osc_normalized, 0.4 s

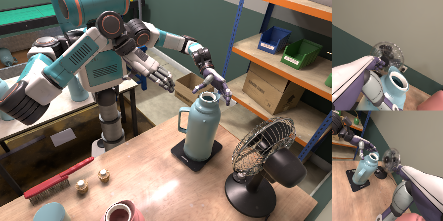R 426 28 441, 0 0 -100, 75 66 0, 93, tips 15 -36 105, 21 130 99, 4 132 103, -12 133 99, -32 124 76. L 489 275 333, 49 -78 -38, -85 -53 -1, 93, tips 15 22 116, 21 -115 112, 4 -117 116, -12 -117 112, -29 -114 89. Camera 957 -267 881, -61 43 -67, 55 84 3

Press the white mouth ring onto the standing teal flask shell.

[0.145, 0.458, -0.067, -0.004, 0.000, 0.162, -1.00, 0.000, 0.000, 0.000, 0.000, 0.000, 0.000, 0.000, 0.000, 0.000, 0.000, 0.000, 0.000, 0.000, 0.000, 0.000, -0.179, 0.280, 0.046, 0.000, 0.000, 0.000, -1.00, 0.000, 0.000, 0.000, 0.000, 0.000, 0.000, 0.000, 0.000, 0.000, 0.000, 0.000, 0.000, 0.000, 0.000, 0.000]
